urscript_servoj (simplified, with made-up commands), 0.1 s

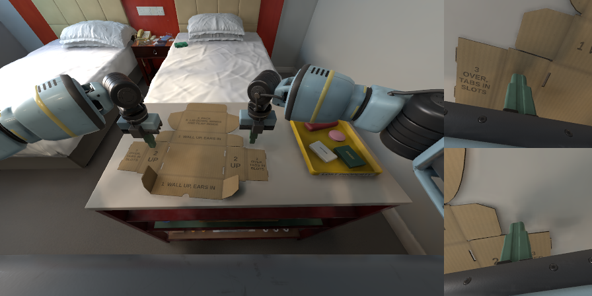R joints 117 23 -96 80 -90 83 -120, 576 -112 848, 0 0 -100, -4 -100 0, 0. L joints 110 44 -85 93 84 -90 48, 551 252 854, -1 0 -100, -1 -100 0, 0. Torso joints 377. Base. Head 0 52. Camera 201 0 1272, 62 0 -78, 0 -100 0
right: servoj([2.0504, 0.3961, -1.6801, 1.3990, -1.5773, 1.4518, -2.1004])
right: rq_move(255)
left: servoj([1.9212, 0.7685, -1.4770, 1.6159, 1.4652, -1.5631, 0.8312])
left: rq_move(255)
set_torso([0.377])
set_base([0.000, 0.000, 0.0000])
set_head([0.0005, 0.9000])

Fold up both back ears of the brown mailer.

right: servoj([2.0244, 0.3606, -1.6835, 1.2948, -1.5914, 1.4282, -2.1679])
right: rq_move(254)
left: servoj([1.9132, 0.7046, -1.4686, 1.4113, 1.4490, -1.5458, 0.6903])
left: rq_move(254)
set_base([0.000, 0.000, -0.0004])
set_head([0.0025, 0.8995])
